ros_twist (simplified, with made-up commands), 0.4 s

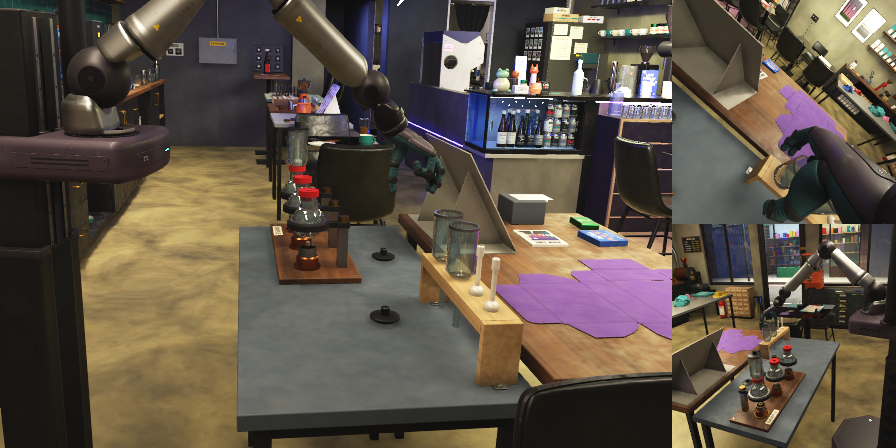R 674 162 264, -1 1 -100, 94 34 -1, 72, tips 15 3 124, 23 90 125, 6 90 125, -10 40 66, -21 39 60. Base. Camera 597 -1229 544, -6 96 -26, 100 7 3

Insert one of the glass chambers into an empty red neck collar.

twist: {linear: {x: 0.130, y: -0.082, z: -0.024}, angular: {x: -0.02, y: 0.00, z: -0.12}}
gripper: {position: 0.072}
thumb: {thumb_x: 0.000, thumb_y: 0.000, thumb_z: 0.000}
index: {index_x: 0.000, index_y: 0.000, index_z: 0.000}
middle: {middle_x: 0.000, middle_y: 0.000, middle_z: 0.000}
ring: {ring_x: 0.000, ring_y: 0.000, ring_z: 0.000}
little: {little_x: 0.000, little_y: 0.000, little_z: 0.000}
cmd_vel: {linear: {x: 0.000, y: 0.000}, angular: {z: 0.000}}
